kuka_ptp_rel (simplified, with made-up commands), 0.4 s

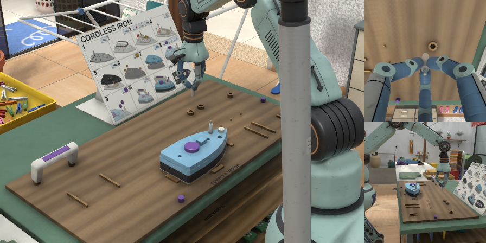R joints 21 36 79 3 58 8, 536 -210 131, 0 0 -100, 86 -51 0, 7, tips 0 -12 146, 10 5 146, -10 6 146. Torso joints 281. Base. Camera -476 990 912, 57 -65 -50, -75 -66 0

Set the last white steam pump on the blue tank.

PTP_REL {A1 -1.19, A2 -13.45, A3 15.93, A4 -0.03, A5 -2.41, A6 1.56}
GRIP(0.0)
